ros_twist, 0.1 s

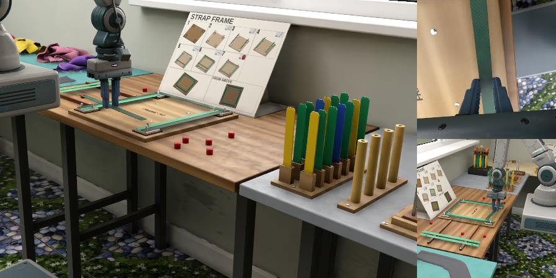R 352 -86 59, 0 0 -100, -99 14 0, 18. Base. Camera -549 -1202 422, 73 62 -31, 65 -76 3

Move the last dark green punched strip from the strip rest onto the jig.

twist: {linear: {x: -0.007, y: -0.026, z: -0.002}, angular: {x: -0.01, y: 0.08, z: 0.14}}
gripper: {position: 0.000}
cmd_vel: {linear: {x: 0.000, y: 0.000}, angular: {z: 0.00}}
